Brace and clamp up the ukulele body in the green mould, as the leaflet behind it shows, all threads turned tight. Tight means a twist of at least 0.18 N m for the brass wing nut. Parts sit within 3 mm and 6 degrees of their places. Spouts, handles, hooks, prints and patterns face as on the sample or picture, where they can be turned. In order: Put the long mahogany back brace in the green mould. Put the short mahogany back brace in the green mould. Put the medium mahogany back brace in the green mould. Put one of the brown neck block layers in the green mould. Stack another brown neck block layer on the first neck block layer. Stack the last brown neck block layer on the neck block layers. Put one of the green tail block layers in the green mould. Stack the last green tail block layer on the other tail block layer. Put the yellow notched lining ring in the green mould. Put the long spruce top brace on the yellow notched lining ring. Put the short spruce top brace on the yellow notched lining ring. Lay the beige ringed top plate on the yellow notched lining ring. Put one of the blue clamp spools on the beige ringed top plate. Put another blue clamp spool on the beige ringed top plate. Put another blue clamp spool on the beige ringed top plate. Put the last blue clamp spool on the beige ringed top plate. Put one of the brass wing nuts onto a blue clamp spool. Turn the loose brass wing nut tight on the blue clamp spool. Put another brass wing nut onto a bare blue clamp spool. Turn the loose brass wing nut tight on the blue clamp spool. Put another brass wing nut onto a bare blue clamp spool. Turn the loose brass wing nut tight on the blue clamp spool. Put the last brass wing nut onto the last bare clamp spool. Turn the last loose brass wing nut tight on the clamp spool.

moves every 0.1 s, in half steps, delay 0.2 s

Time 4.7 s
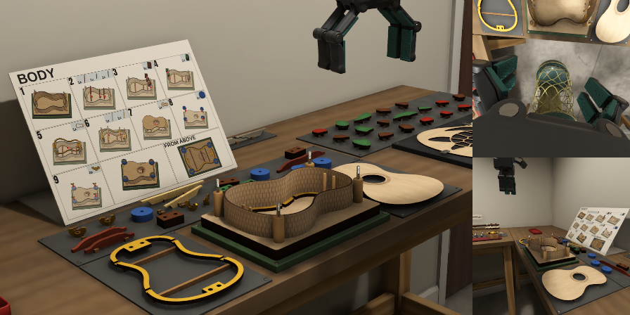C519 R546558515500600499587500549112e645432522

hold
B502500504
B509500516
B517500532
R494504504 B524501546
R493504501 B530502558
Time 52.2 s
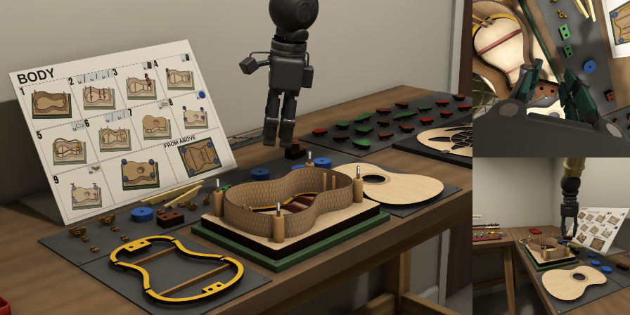C519 R518603579487599499494500600041e609463604

R551514453500436500500e534532532
R547528458499444497500e518534528
R531536473499462497500
R513532486498482499500
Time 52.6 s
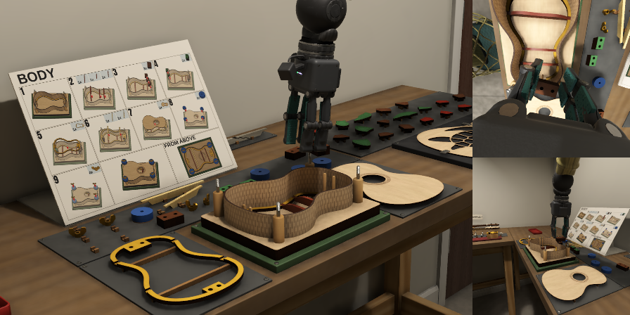C519 R530604569488599493447500585041e619468610

R503518495
hold
hold
hold
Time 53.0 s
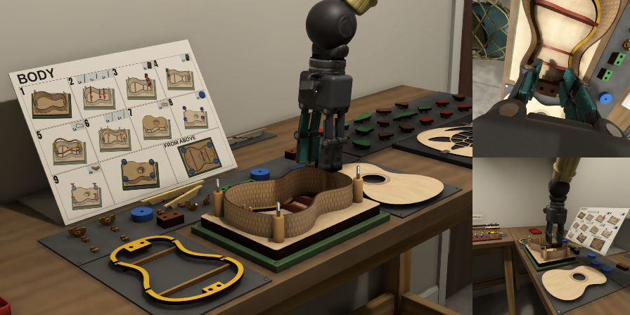C519 R534610565490599490433501574041e618472613

hold
hold
hold
hold
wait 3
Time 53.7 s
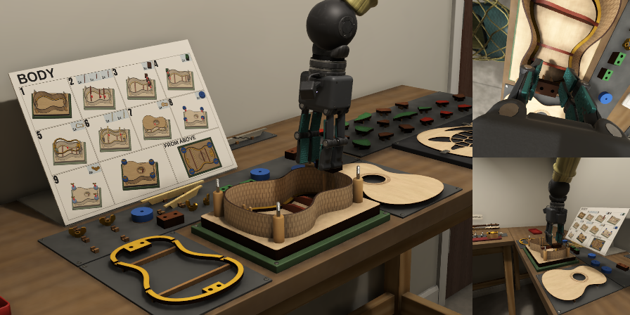C519 R534610565490599490433501574041e618472613

R500502500
R500506500502500501500
R501510498
R501510498
R501510498500498500500
R498510499
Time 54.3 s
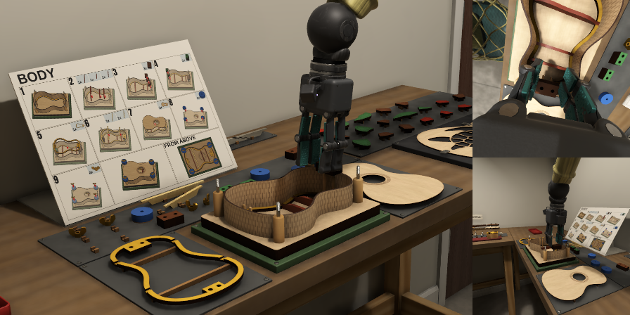C519 R534612565490599491433500574041e617472613

R498510499
R499510497
R500512500
R500512500
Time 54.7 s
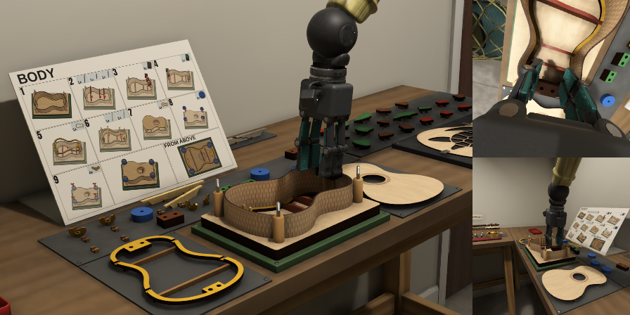C519 R534614565490599490432500574041e616473613

R500512500
R500510500
R498510499e494508504
R500510500e492508503
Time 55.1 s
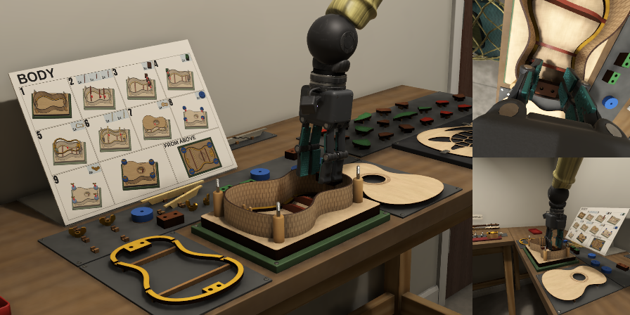C519 R534617565490599490432500574041e613474613

R500510500e492506503
R500512500e490506502
R500512500e489506499
R500510500e490506498
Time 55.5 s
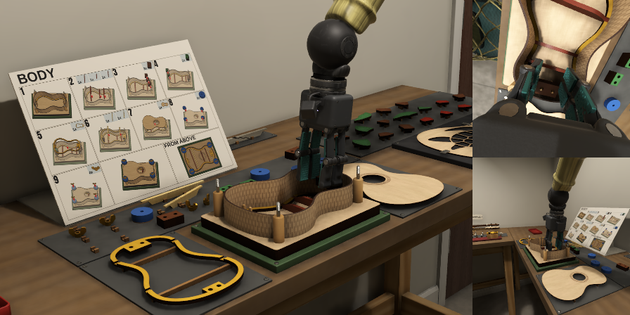C519 R534619565490599490432500574041e612475613

R498510499e491504500
R498512499e491506500
R500512500e491506500
R500512500e491506500
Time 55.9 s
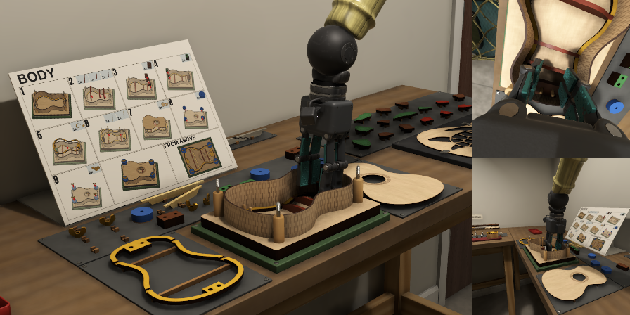C519 R534621565490599491432500574041e610476614

R498510499e491504500
R498510499e491506500
R498510499e491506500
R500512500e491506500
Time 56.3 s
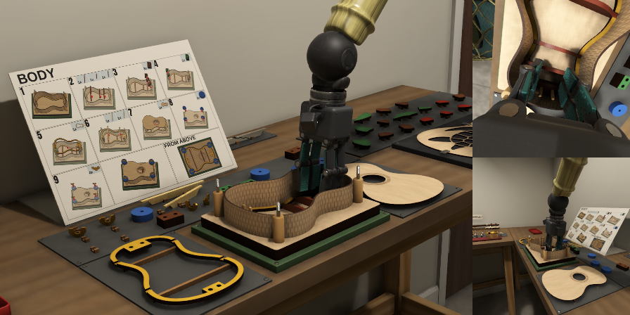C519 R534624565490599490433500574041e608477614

R500510500e493506501
R500508500e493504501
Re493502497
R498502499
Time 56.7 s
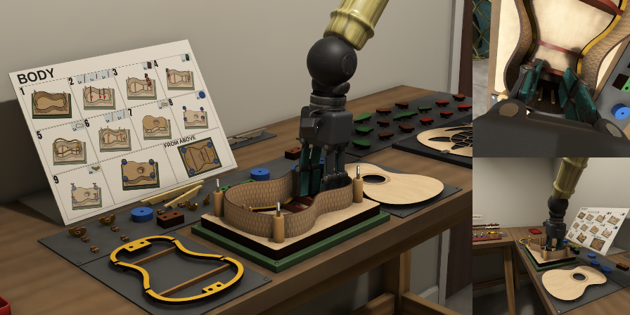C519 R534626565490599490432500574041e607478614

hold
hold
R500500500500500500510
R500500500500500500507
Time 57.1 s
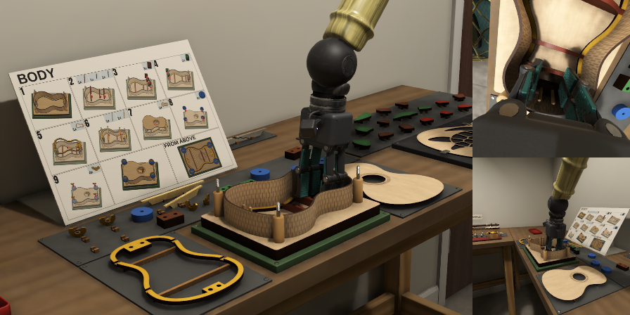C519 R534627565490599491433500574041e606478614

hold
hold
R499494497
R499482497
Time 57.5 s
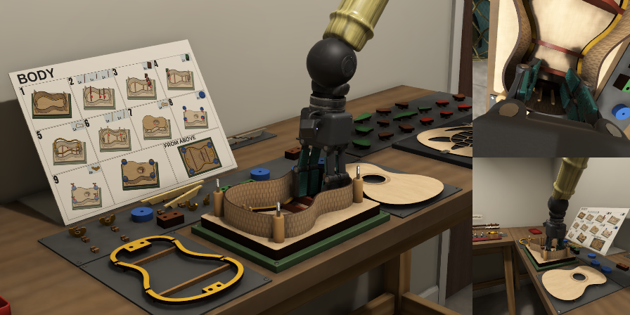C519 R534627565490599491433500574048e606478614

R495458497500496500500e527486499
R484434497503490499500e536480499
R463424494504476497503e521484497
R435426487502458496500e494496495
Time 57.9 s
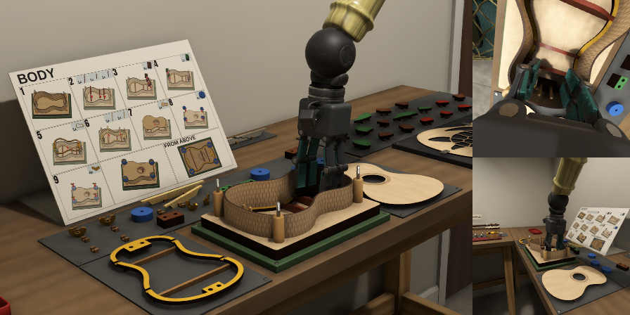C519 R533620565490599490431500572048e609476613

R416440482502444496500e463508494
R407458480504438495500e441518494
R407470482505438498500e429524491
R405480481504438500500e425528486
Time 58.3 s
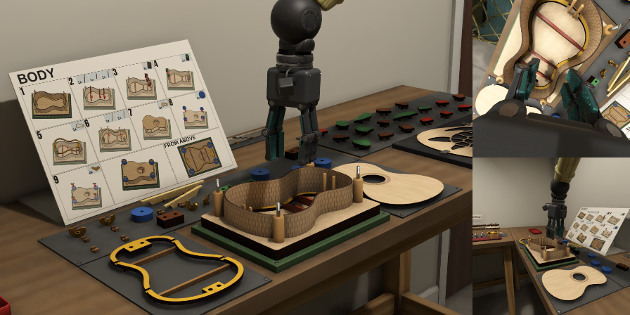C519 R519606562496599490411500546051e608475612

R405486481504436500500e421530485
R405494481506438501500e420532482
R405502481505438503500e420534477
R405514481505438503500e418542477
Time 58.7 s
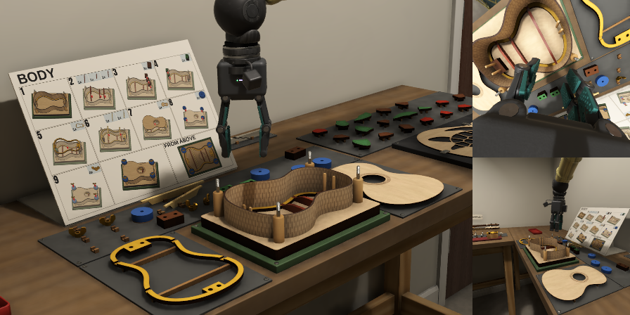C519 R498602558501600493400501500051e592481609

R408532483505440503500e418550477
R414558486505444503500e420560477
R433578488505456504500e430564480
R457586493503472504500e447558486
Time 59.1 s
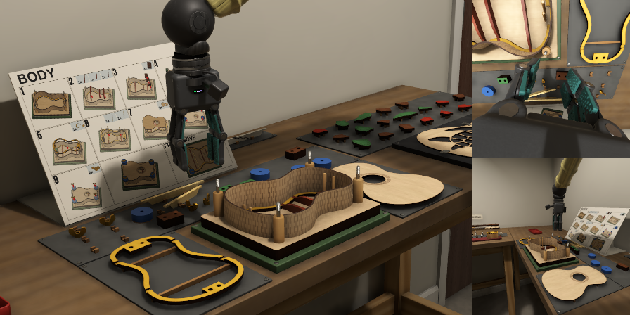C519 R478606554502600497410501456051e574489605

R479574497501484503500e466544493
R494554499e481530498
R500530500e493516501
R500512500
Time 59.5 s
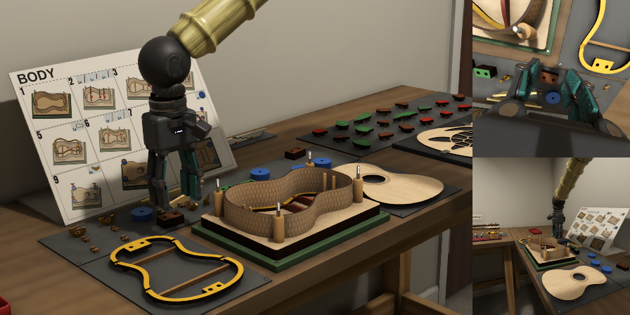C519 R470623553502600499420501439051e561502601

hold
hold
hold
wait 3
R500506500
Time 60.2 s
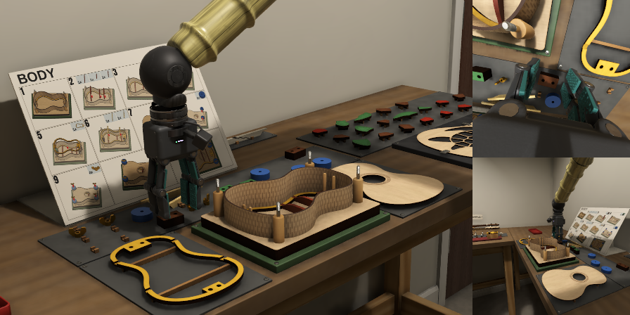C519 R470625553501600499420500440051e560504601

R500512500
R500522500
R500526500
R501522498
R501516498
